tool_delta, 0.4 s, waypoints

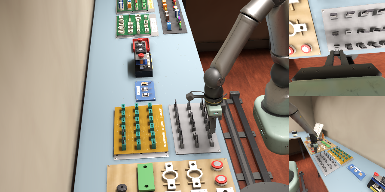R 216 1097 1496, 0 100 0, -5 0 100, 19. Base. Camera 1984, -2 53 85, 100 4 0

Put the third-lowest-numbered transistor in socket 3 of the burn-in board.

R555516479500500500481 B500500500
